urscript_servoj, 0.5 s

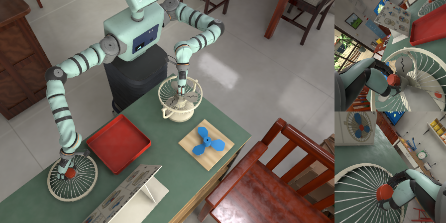R joints 76 108 -94 76 -120 59 -118, 411 -739 62, 0 0 -100, 23 -97 0, 47, tips 13 8 105, 18 67 106, 3 67 106. L joints 103 33 -63 101 94 -90 78, 489 -93 180, 0 1 -100, -76 65 0, 36, tips 13 -15 104, 17 -63 105, 4 -64 105. Torso joints 176. Base. Camera 1000 -688 1230, -38 37 -85, 69 72 1
servoj([1.3232, 1.8816, -1.6472, 1.3340, -2.0928, 1.0309, -2.0539]) # right
rq_move(107) # right
set_thumb([0.013, 0.008, 0.105]) # right
set_index([0.018, 0.067, 0.106]) # right
set_middle([0.003, 0.067, 0.106]) # right
servoj([1.7896, 0.5732, -1.1079, 1.7699, 1.6454, -1.5733, 1.3669]) # left
rq_move(143) # left
set_thumb([0.013, -0.015, 0.104]) # left
set_index([0.017, -0.063, 0.105]) # left
set_middle([0.004, -0.064, 0.105]) # left
set_torso([0.176])
set_base([0.000, 0.000, 0.0000])

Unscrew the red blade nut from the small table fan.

servoj([1.3632, 1.9086, -1.6006, 1.3338, -2.1064, 1.1221, -2.1416]) # right
rq_move(70) # right
set_thumb([0.013, 0.004, 0.105]) # right
set_index([0.018, 0.076, 0.106]) # right
set_middle([0.003, 0.075, 0.106]) # right
servoj([1.6303, 0.4476, -0.8505, 1.4030, 2.1982, -1.6585, 0.0000]) # left
rq_move(140) # left
set_thumb([0.013, -0.015, 0.105]) # left
set_index([0.017, -0.064, 0.105]) # left
set_middle([0.003, -0.064, 0.105]) # left
set_base([0.000, 0.000, 0.0002])
